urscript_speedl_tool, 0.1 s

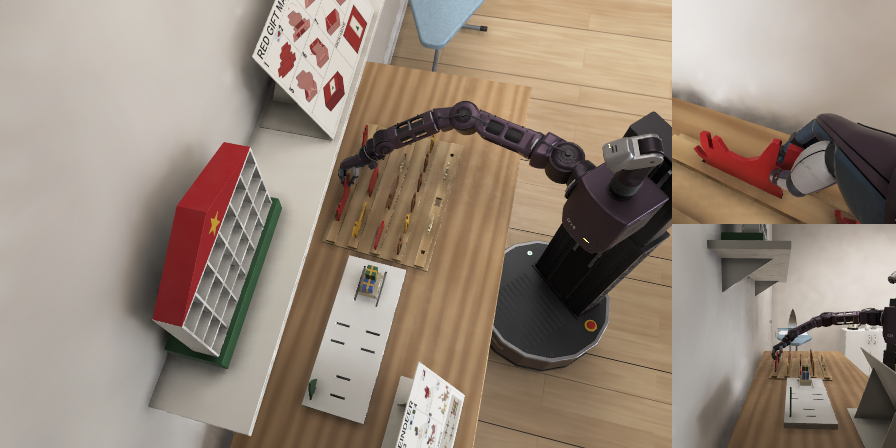R -99 1716 948, -16 87 -47, -95 0 32, 2, tips 12 32 104, 17 47 105, 3 47 106, -10 58 103, -23 59 92. Base. Camera 1794, -7 90 42, 100 8 0

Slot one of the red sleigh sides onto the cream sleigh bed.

speedl(in_tool([0.021, 0.003, -0.055, 0.00, 0.00, 0.00]), a=5)
rq_move(255)
set_thumb([0.000, 0.000, 0.000])
set_index([0.000, 0.000, 0.000])
set_middle([0.000, 0.000, 0.000])
set_ring([0.000, 0.000, 0.000])
set_little([0.000, 0.000, 0.000])
set_base([0.000, 0.000, 0.00])
